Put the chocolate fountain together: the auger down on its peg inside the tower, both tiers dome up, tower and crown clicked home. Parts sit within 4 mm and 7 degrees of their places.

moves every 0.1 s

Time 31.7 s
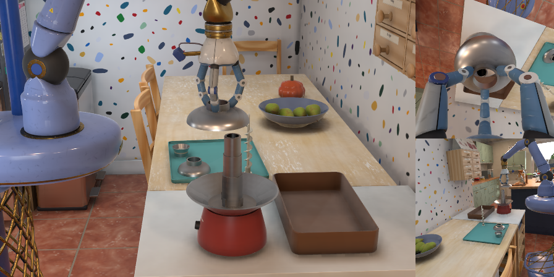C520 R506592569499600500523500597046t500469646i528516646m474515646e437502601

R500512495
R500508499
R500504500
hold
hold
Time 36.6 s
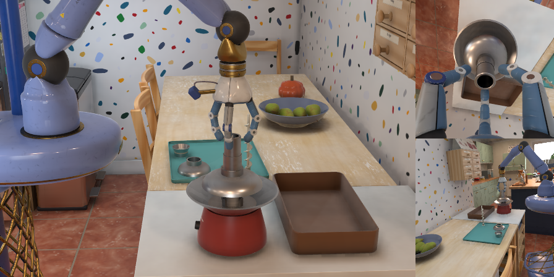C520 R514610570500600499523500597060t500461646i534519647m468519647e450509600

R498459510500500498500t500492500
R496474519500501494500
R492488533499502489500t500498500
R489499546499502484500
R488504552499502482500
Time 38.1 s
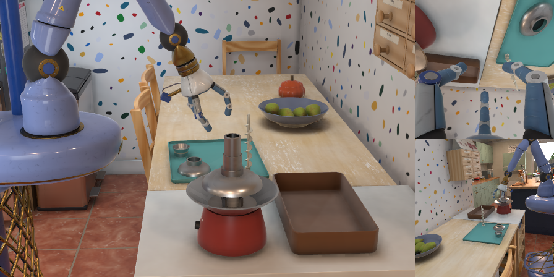C520 R502624640538592510528479594073t500455646i539522647m462522647e431499622

R485529545504501507500
R486529544501501509500
R486529545499501512500
R488529546497502514500
R489528545495502515500e513528545
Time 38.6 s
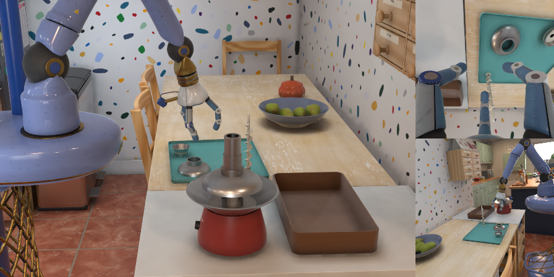C520 R494640664518598507535487593073t500455646i539522647m462522647e440509640

R490528543494501516500e513532543
R492528538495501515500
R494529528497501510500
R496529518499500505500
R497522510
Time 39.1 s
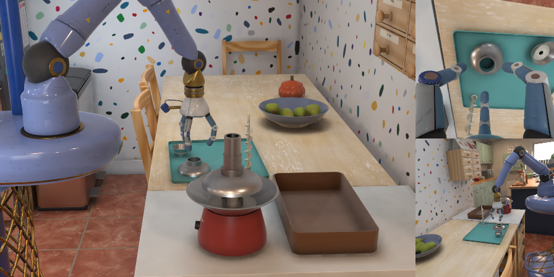C520 R490656680499600499538501593073t500455646i539522647m462522647e447526658

R499515503
R499509500
R500504500
R500501500
hold
R500500500
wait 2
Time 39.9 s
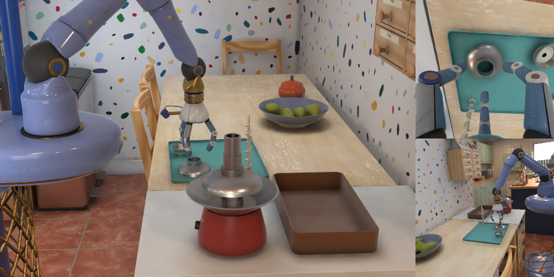C520 R490659680499600500537500593073t500455646i539522647m462522647e449529659

R499508500t500505500i495498500m504498500
R499516500
R500519500t500505500i495498500m504498500
R500516500t500505500i495497500m504497500
R500512500t500505500i495497500m504497500
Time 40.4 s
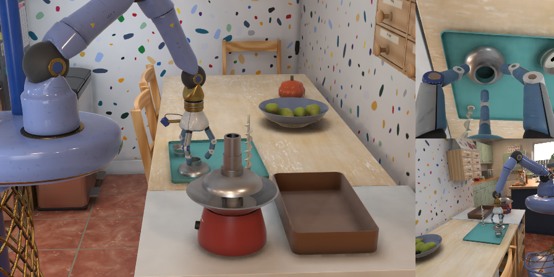C520 R489666681499600500537500593062t500461646i534520647m466520647e452534661

R499508500t500505500i495497500m505497500
R499505500t500505500i495497500m505498500
R500503500t500505500i495497500m505498500
Rt500505500i495497500m505497500
Rt500505500i495497500m504497500
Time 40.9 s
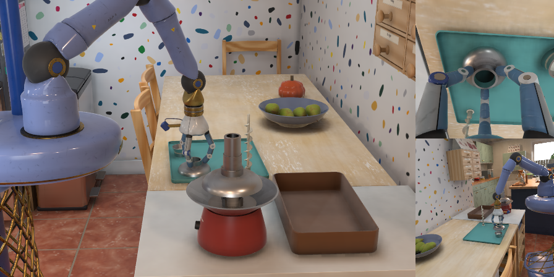C520 R489669681499600500537500593046t500469647i527516647m473516647e453536662

Rt500499500i500500499m504497500
Rt500503499i495497498m505497498
Rt500510497i487492495m512493495
Rt500516495i480489492m518490492
Rt500517494i480488491m519489491
Rt500516494
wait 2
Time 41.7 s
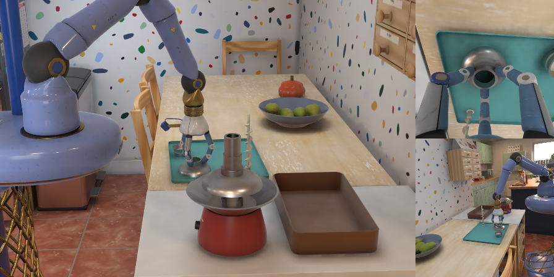C520 R489669681500600500537500593042t500471646i525514646m475514646e453536662

R500489500
R500477500
R499463498
R500454496
R502451486
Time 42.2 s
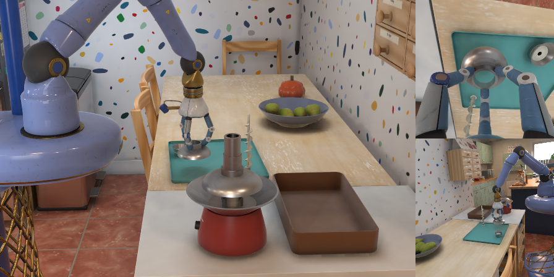C520 R489652679500600500537500593042t500471646i525514646m475514646e448525657

R504455476e483470479
R506461466
R506465460
R506467457
R506468457
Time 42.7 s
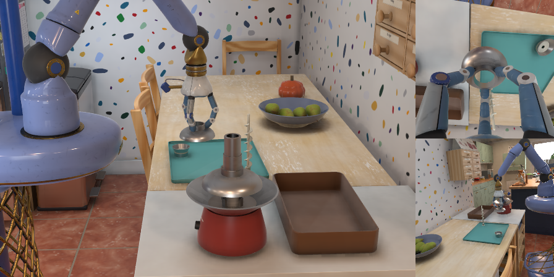C520 R493632660500600501537499593041t500471646i525514646m475514646e441511643

R507468456
R507468456
R506469456
R506470456
R507471454
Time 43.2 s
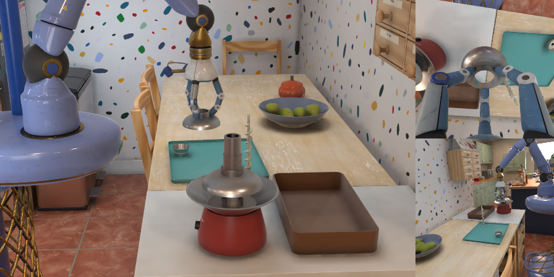C520 R496615636500600501537499593041t500471646i525514646m475514646e434502628

R508473453
R507475453499501500500
R507477452
R507478452
R508480451
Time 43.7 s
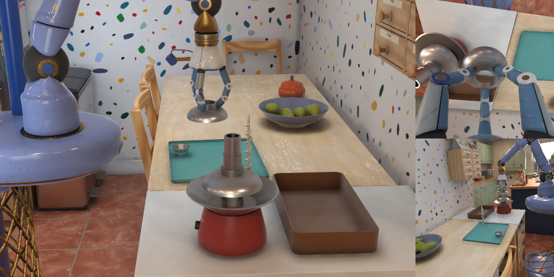C520 R500602611500600501538500592041t500471646i525514646m475514646e430499618

R507482450e504500492
R507483450e507502492
R507484450
R507485450
R507487451
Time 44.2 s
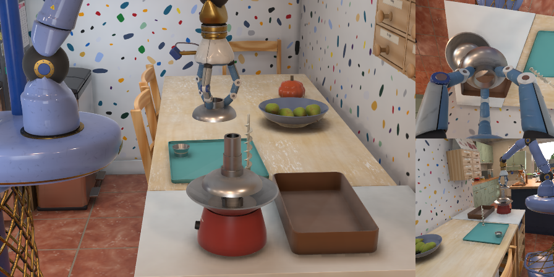C520 R504594583500600501538499593041t500471646i525514646m475514646e434500612

R507490454499500500500
R505500464
R503510476
R502514488
R501512496i482488492m518488492
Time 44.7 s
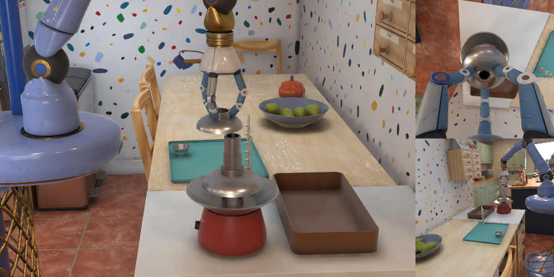C520 R506596569500600500538500593041t500471646i525514646m475514646e441503607

R499507499
R499504500
hold
hold
hold
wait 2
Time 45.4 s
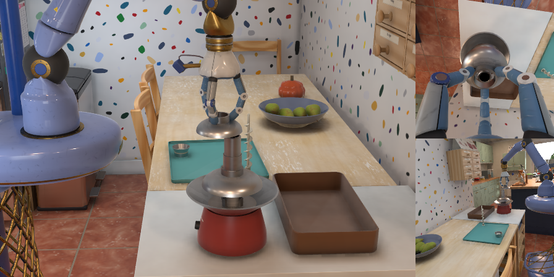C520 R506598569500600500538500593041t500471646i525514646m475514646e441504607

R509501501
R517503502
R518508502
R514512502
R508514501500500500500
